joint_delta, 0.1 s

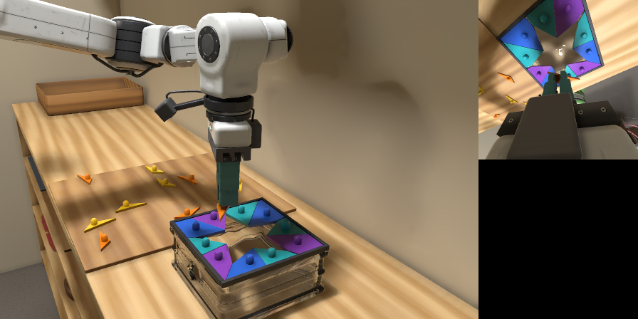R joints -16 75 84 98 -76 -98 -59, 710 -265 158, 0 0 -100, -36 -93 0, 11. Torso joints 442. Base. Camera 422 -757 440, 49 79 -37, 85 -52 2

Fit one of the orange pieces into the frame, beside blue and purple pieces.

R536483511460527524487489 T499 B500500500
